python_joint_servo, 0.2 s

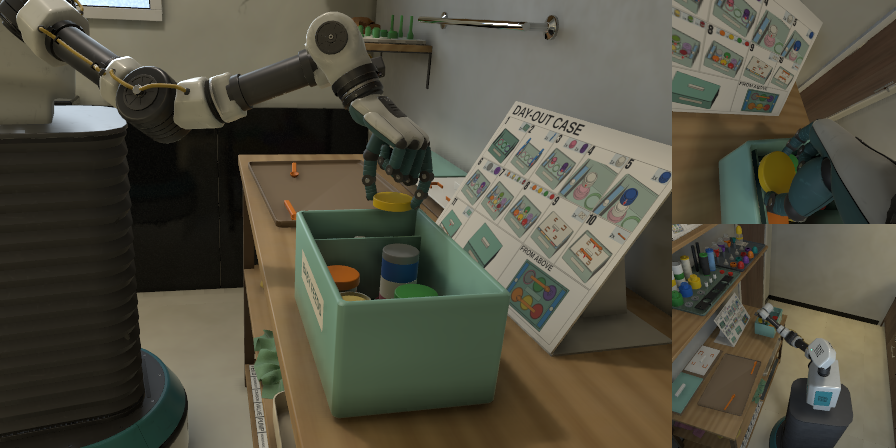R joints 51 51 58 17 -80 20, 494 -717 948, -7 -6 -100, 64 -77 0, 33, tips 15 13 124, 15 78 125, 7 45 63, -10 42 56, -22 42 51. Torso joints 274. Base. Camera 116 -1414 1186, 36 87 -34, 93 -37 4
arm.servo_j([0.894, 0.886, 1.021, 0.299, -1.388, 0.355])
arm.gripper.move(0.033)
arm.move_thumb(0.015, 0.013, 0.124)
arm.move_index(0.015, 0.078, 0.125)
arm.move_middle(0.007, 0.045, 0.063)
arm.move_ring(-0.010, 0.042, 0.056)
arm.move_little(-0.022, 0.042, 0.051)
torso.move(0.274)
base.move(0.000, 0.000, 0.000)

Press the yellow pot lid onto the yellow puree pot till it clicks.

arm.servo_j([0.891, 0.884, 1.030, 0.295, -1.394, 0.359])
arm.gripper.move(0.018)
arm.move_thumb(0.016, 0.031, 0.121)
arm.move_index(0.017, 0.060, 0.122)
arm.move_middle(0.007, 0.044, 0.063)
arm.move_little(-0.021, 0.041, 0.051)
base.move(0.000, -0.025, -0.082)
